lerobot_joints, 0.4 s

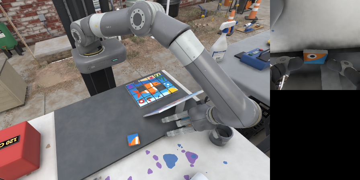R joints -28 70 -16 55 -7 107 75, 590 269 28, -53 4 -85, -15 -99 4, 49, tips 0 -38 159, 30 123 159, 0 35 161, -30 125 157. Torso joints 719. Base. Camera 827 -81 590, -67 28 -69, 45 89 -8
{"j1.pos": -28.4, "j2.pos": 69.8, "j3.pos": -16.3, "j4.pos": 55.0, "j5.pos": -7.0, "j6.pos": 107.3, "j7.pos": 74.8, "grip.pos": 32, "thumb_x.pos": 0.0, "thumb_y.pos": -37.6, "thumb_z.pos": 159.2, "index_x.pos": 30.3, "index_y.pos": 122.8, "index_z.pos": 158.7, "middle_x.pos": 0.0, "middle_y.pos": 35.2, "middle_z.pos": 161.4, "ring_x.pos": -30.3, "ring_y.pos": 124.9, "ring_z.pos": 156.6, "t1.pos": 718.9, "forward.pos": 0.0, "left.pos": 0.0, "turn_left.pos": 0.0}

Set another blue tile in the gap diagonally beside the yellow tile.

{"j1.pos": -28.4, "j2.pos": 70.1, "j3.pos": -16.3, "j4.pos": 54.8, "j5.pos": -6.7, "j6.pos": 106.9, "j7.pos": 74.9, "grip.pos": 29, "thumb_x.pos": 0.0, "thumb_y.pos": -33.6, "thumb_z.pos": 158.2, "index_x.pos": 30.3, "index_y.pos": 125.3, "index_z.pos": 156.4, "middle_x.pos": 0.0, "middle_y.pos": 31.2, "middle_z.pos": 160.4, "ring_x.pos": -30.3, "ring_y.pos": 125.3, "ring_z.pos": 156.6, "t1.pos": 718.9, "forward.pos": 0.0, "left.pos": 0.0, "turn_left.pos": 0.0}
